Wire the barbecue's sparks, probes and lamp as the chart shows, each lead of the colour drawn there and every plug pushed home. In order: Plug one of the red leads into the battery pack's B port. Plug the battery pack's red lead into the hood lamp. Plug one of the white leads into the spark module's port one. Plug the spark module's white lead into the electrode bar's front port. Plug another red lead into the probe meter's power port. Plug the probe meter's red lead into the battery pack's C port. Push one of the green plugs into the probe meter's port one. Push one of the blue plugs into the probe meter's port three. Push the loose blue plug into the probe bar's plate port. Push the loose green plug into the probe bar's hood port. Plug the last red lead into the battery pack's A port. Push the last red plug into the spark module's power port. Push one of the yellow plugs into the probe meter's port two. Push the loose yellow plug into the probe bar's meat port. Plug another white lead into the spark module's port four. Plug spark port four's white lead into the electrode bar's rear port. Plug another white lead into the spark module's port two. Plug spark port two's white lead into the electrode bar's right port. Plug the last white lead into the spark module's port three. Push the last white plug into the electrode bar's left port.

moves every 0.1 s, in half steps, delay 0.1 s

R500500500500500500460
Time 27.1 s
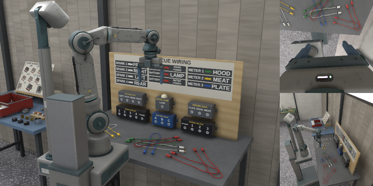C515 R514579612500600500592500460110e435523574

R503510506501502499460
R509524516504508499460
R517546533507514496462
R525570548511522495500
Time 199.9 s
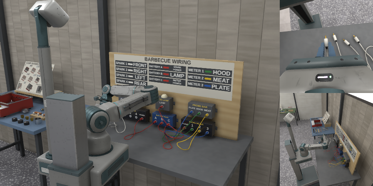C515 R431664678469585458420500560012e515604642

R525428526499570501500
R526432528499570501500
R530440532500570500500
R534450536501570501500e519450436
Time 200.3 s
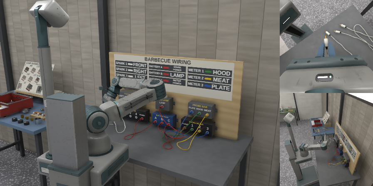C515 R437648683452585479461500592012e522593628

R540462542500568503500e513456441
R545472548499570501500e506454448
R548482554500570500500e499450455
R552490555500570500500e491446462
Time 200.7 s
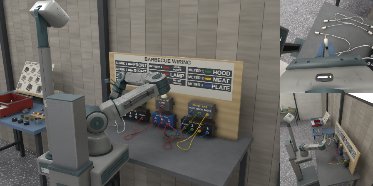C515 R445640692447585506512500599012e525582616

R555500558500570500500e484442468
R553506557500570500500e474438481
R549516553500570500500
R545526548500570500500
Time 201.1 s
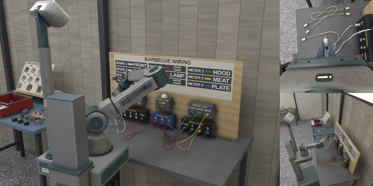C515 R457639704457585531559500580012e522571609

R540540545500570500500
R534550539499568499500
R529556531499564499500e384420554
R523556522499558499500e371432564
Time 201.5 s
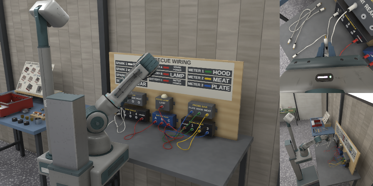C515 R466647714478585548591500541012e507553614

R519552518499552499500e371450567
R517544515499544499500e382470561
R514540512499538499500e401486555
R512538510499536499500e436502546
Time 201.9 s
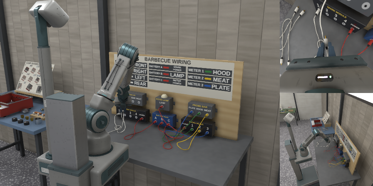C515 R470657718498585553600500504012e482543627

R515544513499542499500e480524546
R522560521500556500500
R529566536500560500500
R539560554500552500500
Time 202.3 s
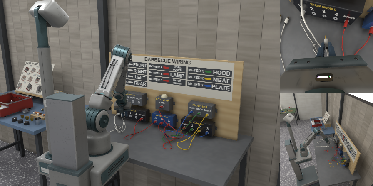C515 R474667722515585551596500472012e475548638

R542544559500536500500
R537526551500518500500
R526510539
R516502526
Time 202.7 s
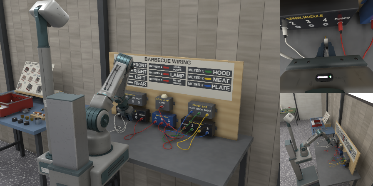C515 R482677733528585544585500447012e477560649

R509502516
R507500510
hold
R501500501
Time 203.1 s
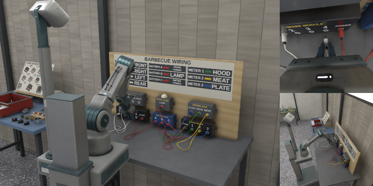C515 R485677737529585544585499447012e478563651

hold
hold
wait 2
R505500506504504499500
R511500512506506497500
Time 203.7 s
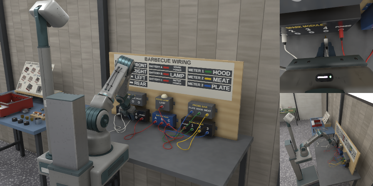C515 R485677737529585545584500447012e478563651

R514500515506504497500
R514500517
R511500517
R511500517
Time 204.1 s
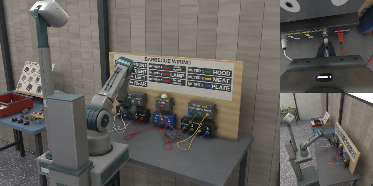C515 R487677740531583546583500444012e477565652

R516498526
R522498532
R527496538
R528496539
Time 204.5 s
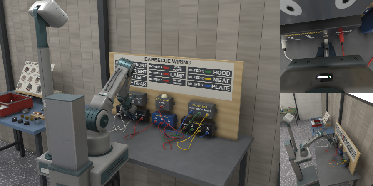C515 R488678741530585544583500444014e479567653

R521496535
hold
R512496516
R507496510
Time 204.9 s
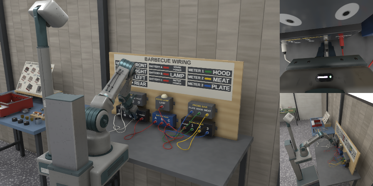C515 R489678743530585544583500444013e480568653

R507496507
hold
hold
R514496515503502497500
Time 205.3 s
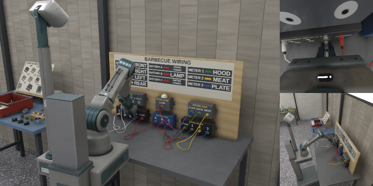C515 R489678743530584546583500445013e479567653

R518494522504502496500
R520494525
R522494529
hold
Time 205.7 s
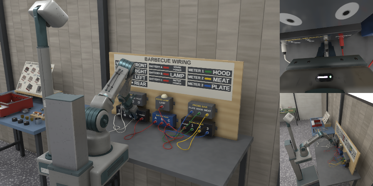C515 R489677744531584544583500444013e479568654

R519496523
R512496513
R506498503
R501498499
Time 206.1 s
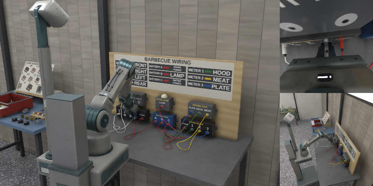C515 R490677745531583546583500444013e479568654

R501498499
hold
hold
R501498499501500499519
hold
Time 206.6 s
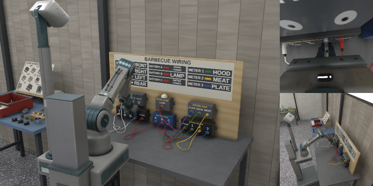C515 R490677745531583547583500444013e478568654

hold
hold
R495492494
R488474484
